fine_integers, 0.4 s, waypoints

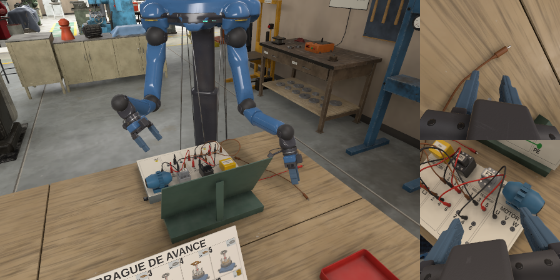R 578 -97 217, 12 61 -78, 98 -20 0, 94. L 536 552 53, 39 29 -87, 91 -25 33, 36. Base. Camera 1542 363 846, -84 -17 -51, -19 98 -2
57754,-9696,21664,-20347,-16650,-7049,9400,53555,55182,5324,23357,19027,7820,3554,0,0,0

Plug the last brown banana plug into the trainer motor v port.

57741,-9699,21670,-20349,-16652,-7049,9400,53456,55516,5601,16875,22436,7462,3554,-3,8,1
